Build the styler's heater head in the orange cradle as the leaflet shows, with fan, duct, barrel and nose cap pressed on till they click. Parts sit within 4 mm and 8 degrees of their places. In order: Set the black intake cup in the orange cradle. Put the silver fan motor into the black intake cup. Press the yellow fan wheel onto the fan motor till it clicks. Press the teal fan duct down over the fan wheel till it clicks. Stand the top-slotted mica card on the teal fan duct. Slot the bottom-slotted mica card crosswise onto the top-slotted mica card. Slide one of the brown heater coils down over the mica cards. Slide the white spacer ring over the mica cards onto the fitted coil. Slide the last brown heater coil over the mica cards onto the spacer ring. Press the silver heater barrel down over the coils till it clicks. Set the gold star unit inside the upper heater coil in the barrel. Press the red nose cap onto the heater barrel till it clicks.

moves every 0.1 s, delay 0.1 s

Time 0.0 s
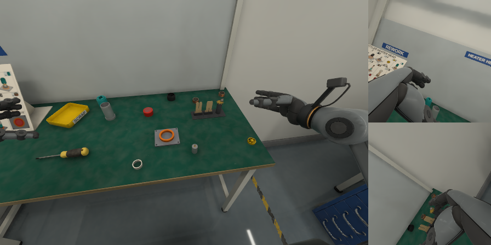C545 R560570351415519549552534578096t517487622i529606624m506607625r482607621e611600236 L398564318554541574570527434096t517513622i529394624m506393625r482393621e405608199 E490545

hold
R500498500 L500498500
R500494500e500494500 L500494500e500494500
R500489500e500488499 L500488500e501488500
R500483500e499482499 L500483500e501482499
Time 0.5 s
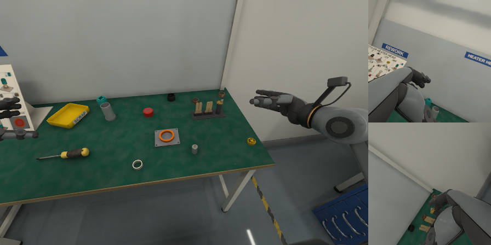C545 R560570351415519549552534578096t517487622i529606624m506607625r482607621e611600236 L398564318554541574570527434096t517513622i529394624m506393625r482393621e405608199 E490545

R500479500e500479500 L500479500e500479500
R500474500e502477502 L500474500e498477501
R500473500e502477503 L500473500e496477502
R500476500e501479501 L500477500e498478500
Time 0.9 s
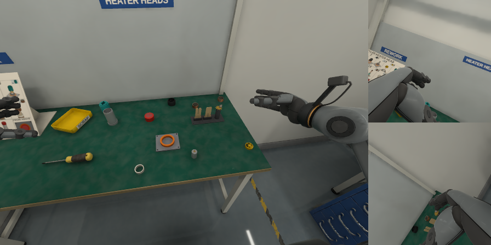C545 R560568351415520549553534578096t517487622i529606624m506607625r482607621e611599237 L398563318554541574570527434096t517513622i529394624m506393625r482393621e404607200 E490545

R500479500e500479500 L500479500e500479500
R500479500e500479499 L500479500e501479500
R500479500e500479499 L500479500e501479500
R500479500e500479499 L500479500e500479499
